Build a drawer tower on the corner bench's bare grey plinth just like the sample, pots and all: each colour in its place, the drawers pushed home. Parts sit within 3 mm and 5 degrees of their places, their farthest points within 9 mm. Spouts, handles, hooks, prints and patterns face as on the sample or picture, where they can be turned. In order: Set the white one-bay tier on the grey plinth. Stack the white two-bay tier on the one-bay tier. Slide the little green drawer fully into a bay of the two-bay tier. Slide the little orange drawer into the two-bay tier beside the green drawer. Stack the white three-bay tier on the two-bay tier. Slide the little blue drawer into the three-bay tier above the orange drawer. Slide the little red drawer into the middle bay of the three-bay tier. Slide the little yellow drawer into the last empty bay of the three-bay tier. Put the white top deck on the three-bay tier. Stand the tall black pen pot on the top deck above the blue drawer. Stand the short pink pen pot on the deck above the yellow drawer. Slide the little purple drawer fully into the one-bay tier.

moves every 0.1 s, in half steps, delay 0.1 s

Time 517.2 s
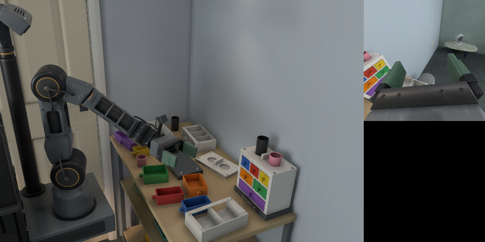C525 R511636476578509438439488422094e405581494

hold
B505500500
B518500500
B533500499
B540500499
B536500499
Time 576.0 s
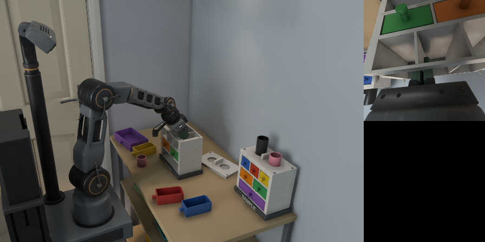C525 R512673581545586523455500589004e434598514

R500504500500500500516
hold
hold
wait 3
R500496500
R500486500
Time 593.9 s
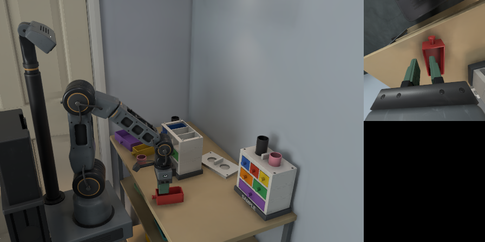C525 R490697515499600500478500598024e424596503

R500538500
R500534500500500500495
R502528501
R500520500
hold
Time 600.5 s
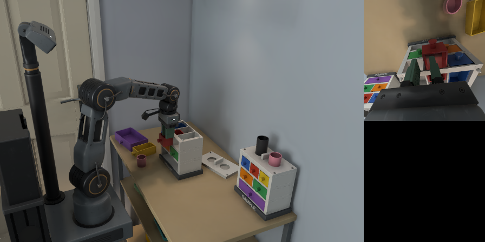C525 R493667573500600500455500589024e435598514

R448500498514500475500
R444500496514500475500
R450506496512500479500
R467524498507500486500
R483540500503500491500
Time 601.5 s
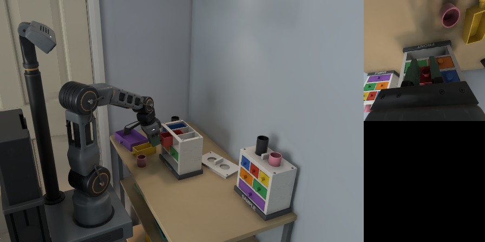C525 R479677573523597511455501589024e424596502

R530490516500500500495
R532494516
R534500517
R530500516
R525500514500500500495
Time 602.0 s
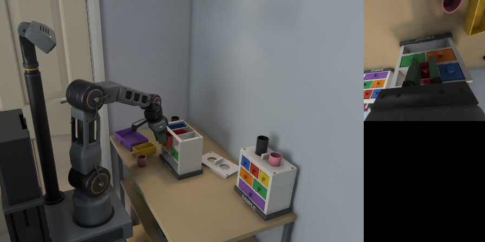C525 R487675577523597511455501589019e428596508

R520500510
R516502508500500500503
hold
R502500501
R489496494
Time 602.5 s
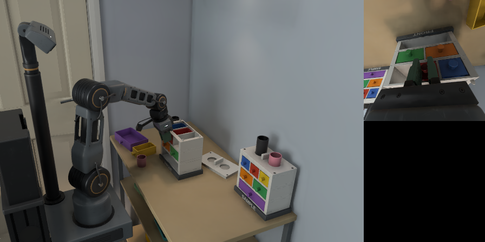C525 R491675579523597511455501589016e431597511

R477494487
R470494484
R471494485
R482496491
hold
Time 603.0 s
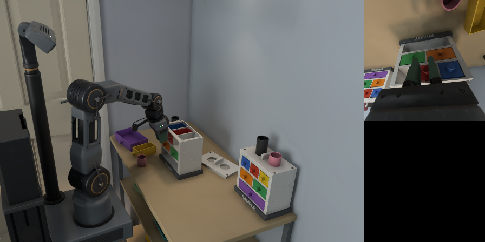C525 R486674576523597511455501589020e427596507

hold
R500500500
R497500501502500501504
R488506508503498499500
R477516521502496494500
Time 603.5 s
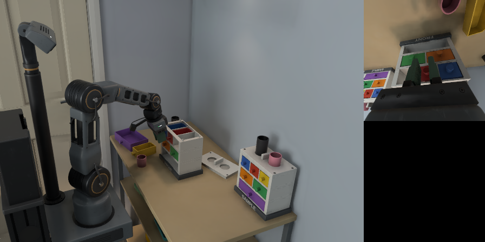C525 R485674576523597512455500589020e427596506

R457530540503492493500
R441540555506490489500
R431546564509488488500
R427550569509486488500
R428550567509486488500
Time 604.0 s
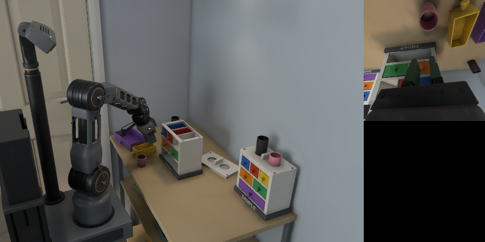C525 R472683589530594518448500585024e427597510

R432546562508488490500
R448534547507492492500
R467522532504494495500
R484510515
R493504506
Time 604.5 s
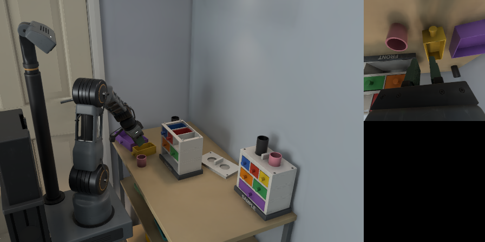C525 R458692601535590525441500581024e427598520

hold
hold
R507510503
R512520509
R517532513
R515540512
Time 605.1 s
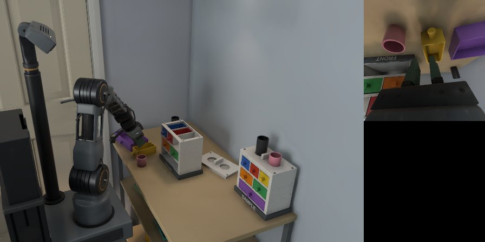C525 R459694602535590525441500581024e428599523

R510540508
R505536504502500501495
R502532501
R501528498
R500516500
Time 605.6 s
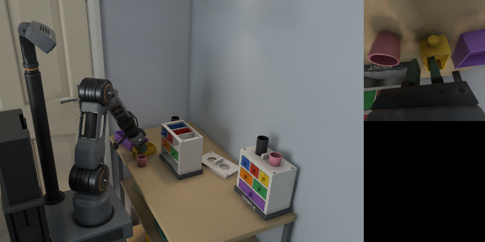C525 R462704604535590526441499581024e430601530

R500506500500500500495
R500500500
R500500500500500500496
hold
R500500500500500500497
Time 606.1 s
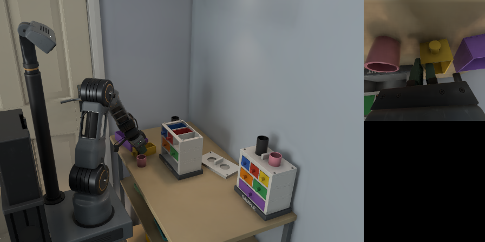C525 R461706604535590526441500581009e430602532

hold
R501500498500500500497
hold
R500500500
R500500500500500500505
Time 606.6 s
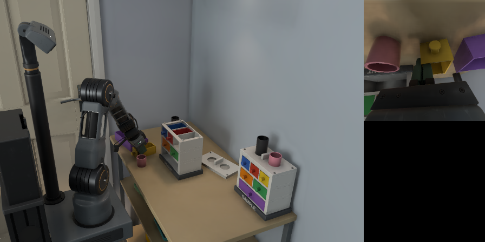C525 R462706604535590526441500581002e431602532

R500492500
R500478500
R500452500
R499428497
R499410485500502500500
R495406466
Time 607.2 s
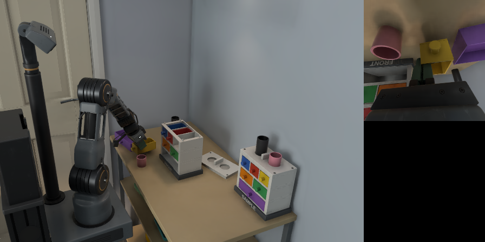C525 R461697604535590526441500581003e429600526

R494416442500504500500
R490438419500506500500
R491460403498508499500
R496474396498508499500
R511480395498508499500
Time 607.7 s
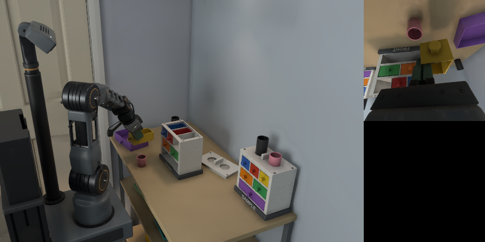C525 R459679588536590524445499583003e424596501

R531482399500510500500
R551484408500510500500
R569484419498510499500
R579484431498508499500
R582484441498508499500
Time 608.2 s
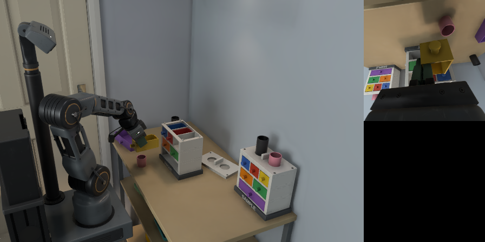C525 R468674563537590522451499587003e413600482

R571486452501508498500
R551490466
R531496480
R514498490498502499500
hold
